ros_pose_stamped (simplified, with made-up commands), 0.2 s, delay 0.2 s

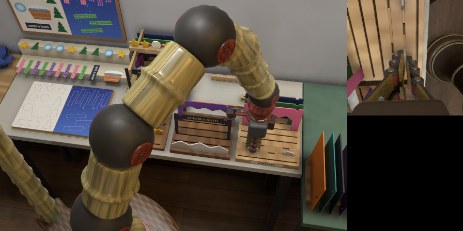R 563 -19 46, 0 0 -100, -83 -56 0, 2. Base. Camera -62 -368 1172, 39 45 -81, 70 -71 -6
pose: {position: {x: 0.5631, y: -0.0191, z: 0.0457}, orientation: {x: -0.882, y: 0.471, z: 0.000, w: 0.003}}
gripper: {position: 0.0019}
base: {forward: 0.0000, left: 0.0000, turn_left: 0.000}

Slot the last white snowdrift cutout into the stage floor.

pose: {position: {x: 0.5641, y: -0.0193, z: 0.0416}, orientation: {x: -0.882, y: 0.471, z: -0.001, w: 0.003}}
gripper: {position: 0.0130}
base: {forward: 0.0003, left: 0.0001, turn_left: 0.000}
